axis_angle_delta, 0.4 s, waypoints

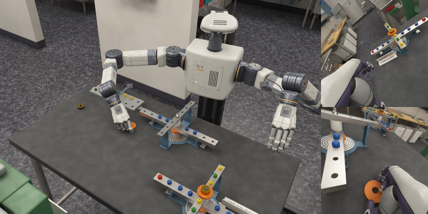R 526 -262 -2, -22 26 -94, 74 67 1, 32, tips 18 15 107, 16 79 109, 6 44 74, -10 40 66, -21 39 60. L 556 383 213, 0 0 -100, -100 0 0, 96, tips 15 12 123, 21 -106 124, 4 -106 125, -13 -107 122, -28 -104 102. Base. Camera 1465 308 971, -73 -32 -61, -41 91 2

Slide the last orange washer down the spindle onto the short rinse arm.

right position: 0.1 -0.1 0.2; rotation: 0.89 0.46 0.04 0.1; gripper: 1.7; thumb: -0.2 0.3 0.1; index: 0.0 -0.4 0.1; middle: 0.0 0.0 -0.5; ring: 0.0 0.0 -0.5; little: 0.1 0.0 -0.5
left position: 0.2 0.0 0.0; rotation: 0.18 0.98 0.05 0.1
base: 0.0 0.0 0.0
